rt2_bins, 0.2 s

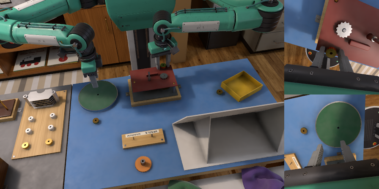R 476 -235 136, -1 -1 -100, -100 -3 1, 44. L 400 53 99, 0 1 -100, 17 -99 -1, 34. Base. Camera 1145 -76 784, -65 2 -76, 11 99 -7

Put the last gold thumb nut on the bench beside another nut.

0 128 128 128 128 128 128 154 128 128 128 126 128 36 177 128 128 128
